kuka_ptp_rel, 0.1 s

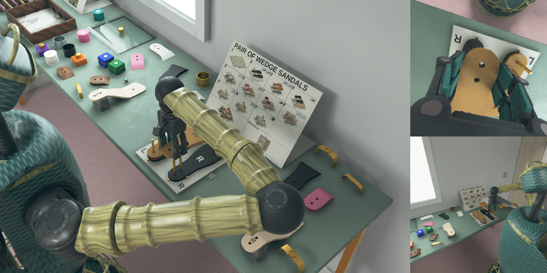R joints 109 46 90 133 -72 -90 88, 495 -89 133, 0 1 -100, 0 100 1, 57. Torso joints 475. Base. Camera -60 -898 1138, 46 54 -70, 76 -65 0

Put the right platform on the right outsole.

PTP_REL {A1 -0.13, A2 0.54, A3 -0.35, A4 0.29, A5 -0.39, A6 0.17, A7 -0.31}
GRIP(46.1)
